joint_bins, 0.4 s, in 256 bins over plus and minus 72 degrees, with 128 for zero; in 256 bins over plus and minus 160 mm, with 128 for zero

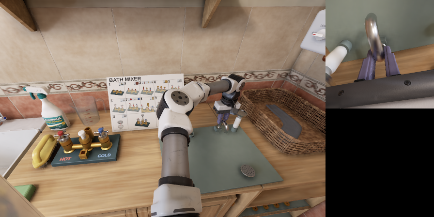R joints -33 104 106 64 71 82 -64, 885 27 964, 0 0 -100, -58 81 0, 18. Torso joints 669. Base. Head 28 37. Camera 247 41 1474, 70 37 -61, 47 -88 0

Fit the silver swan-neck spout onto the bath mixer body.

112 137 122 144 124 131 128 1 128 128 128 128 128 128
